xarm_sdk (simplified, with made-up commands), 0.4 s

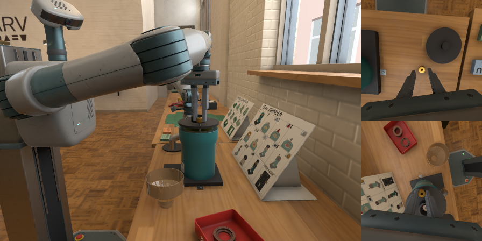R 571 -57 269, 0 0 -100, -92 39 0, 24. L 547 255 47, 0 0 -100, -22 98 0, 40. Base. Camera 508 -823 449, -1 97 -24, 100 0 -2
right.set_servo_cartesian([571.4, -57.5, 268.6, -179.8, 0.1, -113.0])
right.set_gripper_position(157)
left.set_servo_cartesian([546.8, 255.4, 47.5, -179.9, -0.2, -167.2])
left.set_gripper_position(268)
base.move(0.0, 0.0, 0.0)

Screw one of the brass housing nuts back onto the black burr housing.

right.set_servo_cartesian([571.9, -57.6, 257.1, -179.8, 0.1, -113.0])
right.set_gripper_position(94)
left.set_servo_cartesian([546.7, 255.4, 47.5, -179.9, -0.2, -167.2])
base.move(0.0, -0.1, 0.0)
